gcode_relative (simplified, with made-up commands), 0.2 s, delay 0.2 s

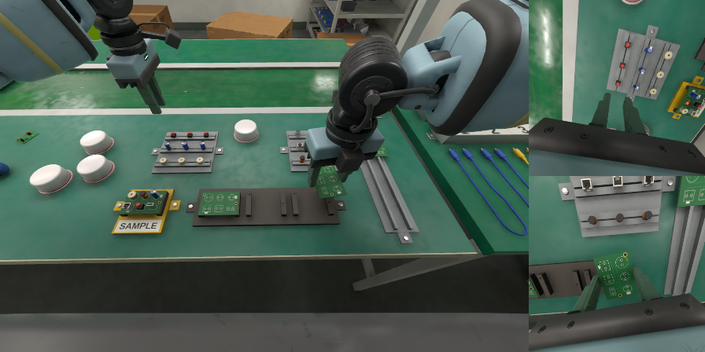R 464 -130 67, 0 -2 -100, 17 -99 2, 56. L 648 258 114, 0 0 -100, -100 -1 0, 23. Base. Head 0 54. Camera 231 0 399, 58 0 -81, 0 -100 0

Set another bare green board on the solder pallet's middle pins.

T1 G91 G1 X-8.5 Y34.7 Z-1.7 A0.3 B0.3 C22.4 S50.8
